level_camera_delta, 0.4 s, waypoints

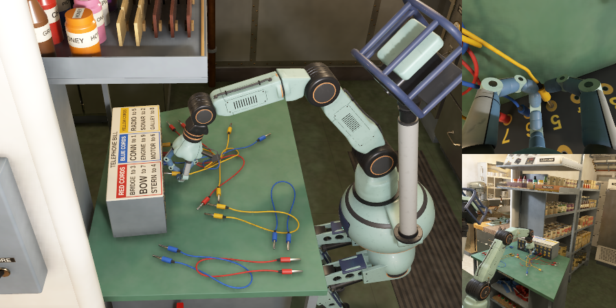R -146 1088 1163, -31 95 -8, -67 -27 -69, 7, tips 0 -9 131, 11 10 133, -10 -1 130. Base. Camera 1112, 1 65 76, 100 -2 0

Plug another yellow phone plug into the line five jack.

R498495499499500505493t500506496i487488490m512500493 B500500500
